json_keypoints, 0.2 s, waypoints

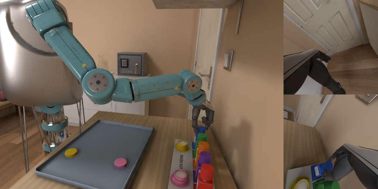R 558 -457 114, 0 -1 -100, 100 8 0, 24, tips 15 20 124, 15 75 126, 6 43 74. L 336 369 43, 0 0 -100, -100 0 0, 96, tips 15 12 123, 21 -106 124, 4 -106 125. Base. Camera 111 -915 419, 37 89 -28, 93 -38 2
{"right": {"points": [557.9, -456.6, 233.9, 536.0, -459.0, 113.9, 580.1, -455.6, 114.0], "thumb": [14.6, 19.7, 124.4], "index": [14.9, 74.5, 125.8], "middle": [6.0, 43.5, 73.7]}, "left": {"points": [335.6, 368.5, 163.3, 277.6, 368.5, 43.3, 393.6, 368.5, 43.3], "thumb": [15.2, 11.9, 123.1], "index": [21.2, -105.6, 124.2], "middle": [4.1, -106.2, 125.3]}, "base": [0.0, 0.0, 0.000]}

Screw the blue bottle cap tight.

{"right": {"points": [557.8, -457.4, 233.7, 536.6, -459.3, 113.7, 579.0, -456.3, 113.7], "thumb": [14.7, 22.2, 124.4], "index": [14.8, 70.8, 125.8], "middle": [5.8, 43.9, 73.4]}, "left": {"points": [335.6, 368.4, 163.6, 277.6, 368.5, 43.6, 393.6, 368.5, 43.6]}, "base": [0.0, -0.1, 0.000]}
